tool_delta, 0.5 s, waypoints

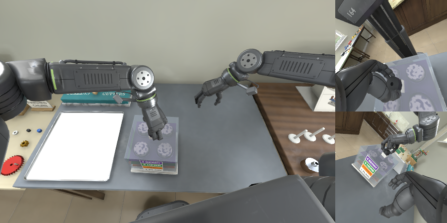R 156 443 366, 0 100 0, -100 0 -5, 54, tips 12 6 105, 20 72 106, 5 72 106, -9 34 56, -18 32 50. L -53 461 254, -6 99 12, -50 -13 86, 33, tips 14 -17 104, 20 -61 105, 5 -63 105, -8 -36 47, -18 -35 43. Base. Camera 655, 0 80 60, 100 0 0

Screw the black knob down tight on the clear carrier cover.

R500500500500500500501t500500500i500500500m500500500r500500500l500500500 L499499500499517379512t499507500i500493500m500495500r500501503l500501503 B500500500
